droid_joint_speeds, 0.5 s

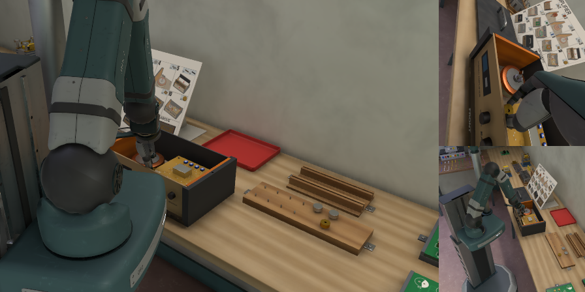R joints -94 31 129 -11 -15, 21 456 87, 16 -6 -98, -28 95 -11, 10, tips 15 28 125, 15 63 125, 7 44 65. Torso joints 649. Base. Camera 334 -535 722, -11 87 -48, 99 16 5

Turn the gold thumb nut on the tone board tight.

[0.00, 0.00, 0.00, 0.00, 0.00, 0.82, -0.012, -0.044, 0.009, 0.004, 0.036, 0.009, 0.000, 0.001, 0.002, 0.000, 0.000, 0.000, 0.000]
